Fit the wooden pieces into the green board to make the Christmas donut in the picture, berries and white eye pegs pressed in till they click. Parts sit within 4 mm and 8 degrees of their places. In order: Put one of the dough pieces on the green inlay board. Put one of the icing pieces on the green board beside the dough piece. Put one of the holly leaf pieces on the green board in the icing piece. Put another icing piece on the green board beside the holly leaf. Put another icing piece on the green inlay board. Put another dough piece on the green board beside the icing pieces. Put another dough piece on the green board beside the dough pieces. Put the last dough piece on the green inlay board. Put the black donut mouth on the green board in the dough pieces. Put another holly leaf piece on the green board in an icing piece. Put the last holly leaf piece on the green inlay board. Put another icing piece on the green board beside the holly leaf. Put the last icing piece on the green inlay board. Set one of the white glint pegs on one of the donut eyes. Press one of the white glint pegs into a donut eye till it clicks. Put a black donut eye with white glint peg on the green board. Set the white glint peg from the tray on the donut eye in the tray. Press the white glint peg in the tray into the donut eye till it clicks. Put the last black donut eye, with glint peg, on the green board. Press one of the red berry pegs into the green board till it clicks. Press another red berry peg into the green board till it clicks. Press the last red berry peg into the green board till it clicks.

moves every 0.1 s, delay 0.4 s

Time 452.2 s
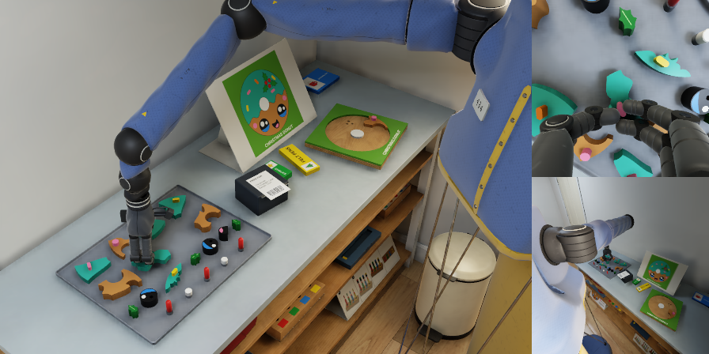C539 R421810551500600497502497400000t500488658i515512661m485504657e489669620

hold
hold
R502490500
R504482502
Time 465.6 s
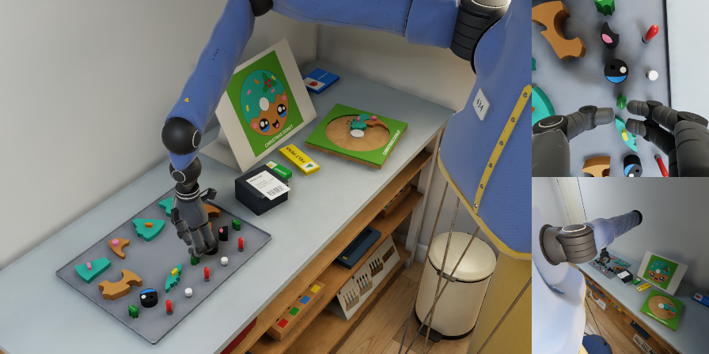C539 R453804552500600500564499423016t500480659i515518660m485519660e494662635

hold
R502505500
R503512500
R503515500
R502514500
R501512500
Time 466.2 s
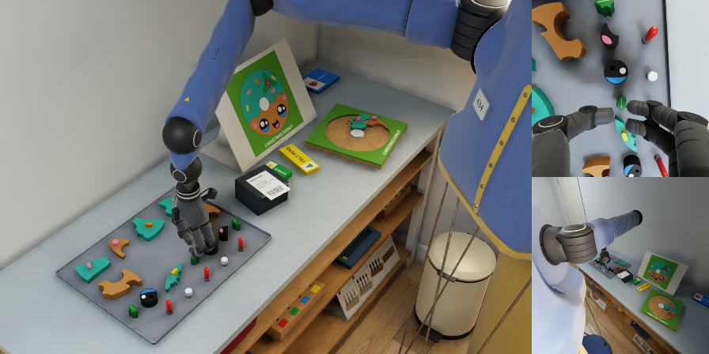C539 R453804552500600500564499423016t500480659i515518660m485519660e494663635

R501509500
R502504500
hold
hold
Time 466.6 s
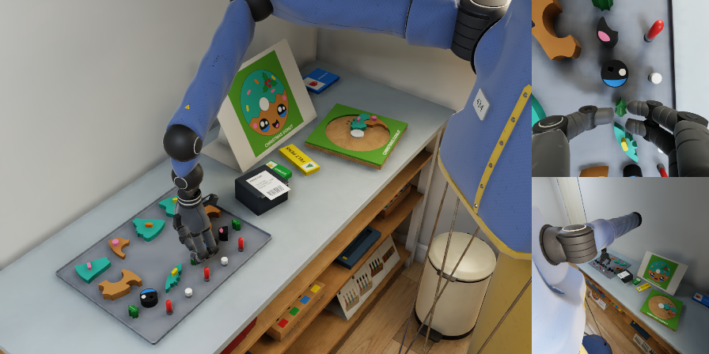C539 R454810552501600500564499423016t500480659i515518660m485519660e494667634

Rt500505500i500496501m500496500
R501499499m500495500
Rt500505500i500495500m500495500
Rt500504500i500494500m500495500
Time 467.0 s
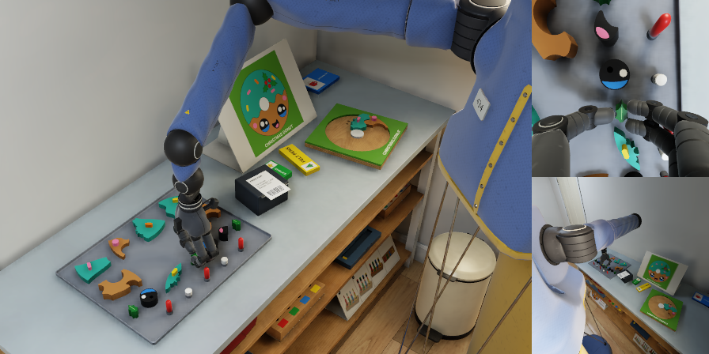C539 R454812552500600500564500423016t500480659i515518660m485519660e494668634

Rt500499500i500494500m500500499
Rt500499499i500495500m500500499
Rt500502498i500499499m500498499
Rt500505497i500499498m500496499
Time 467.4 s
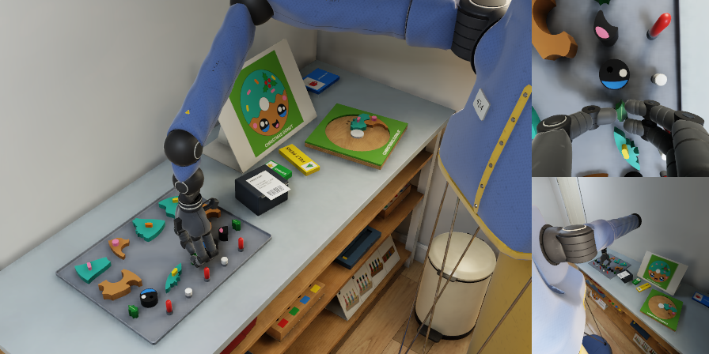C539 R454813552500600500564500423008t500484659i515514660m485515661e494668634

R501498499t500504498i500500498m500497499
R501495499
R501491499m500496498
R501487500i500498499
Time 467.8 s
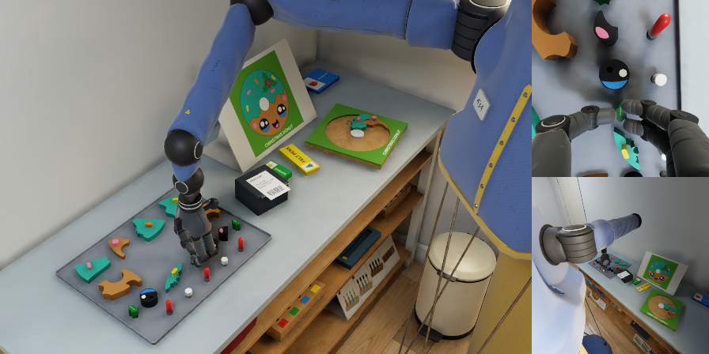C539 R454813552500600500564500423008t500483659i515511661m485515660e494668634

R501486500
R501486499
R501487499e499493499
R501491499
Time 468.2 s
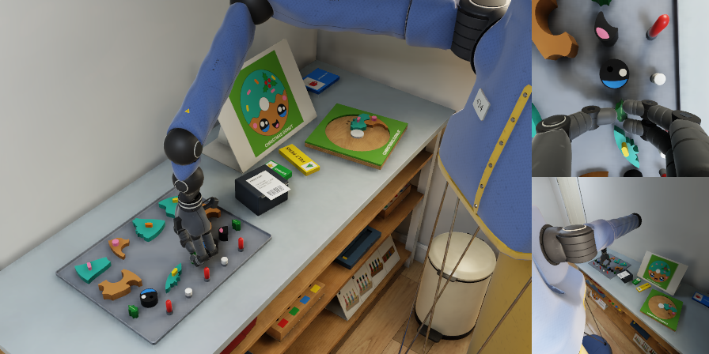C539 R454811552500600500564499423007t500484659i515512660m485515661e494666635

R501495499
hold
hold
R502491500
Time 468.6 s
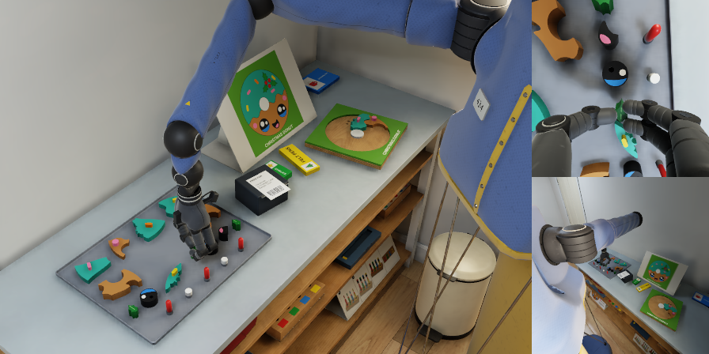C539 R454806552500600500564500423007t500484659i515512660m485515661e494663635

R504483502
R507474507
R513470515
R521471527e516483533
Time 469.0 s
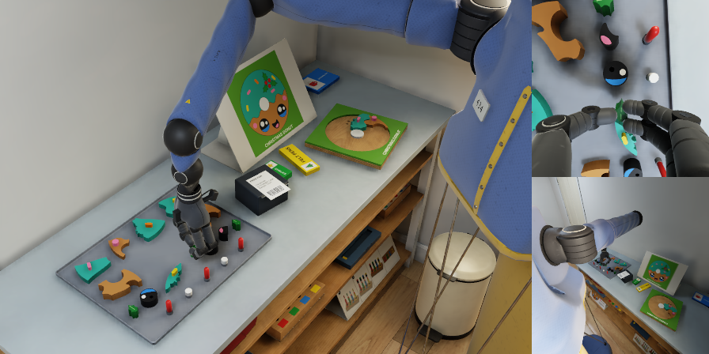C539 R454805552500600500564500423007t500484659i515512660m485515661e495663636

R528474537t500504498m500495497
R534481545
R538487550500501499500t500505498
R540493552e537499551
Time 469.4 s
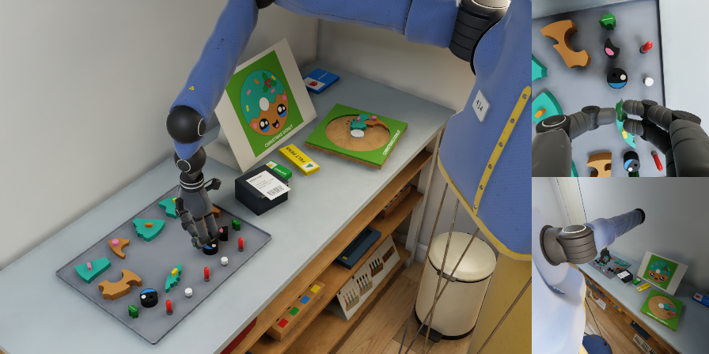C539 R457795557500600499564500423007t500484659i515512660m485515661e499656646

R539496552e540500550
R540497552e544502550
R540498552e546503547
R540498552t500504498
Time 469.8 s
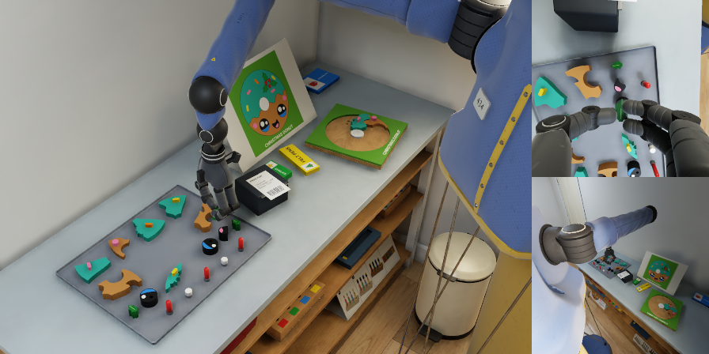C539 R472788576500600499563499422007t500484659i515512660m485515660e513653667

R540499553t500503498
R539500552501501500500
R540499552
R540499552i500499500
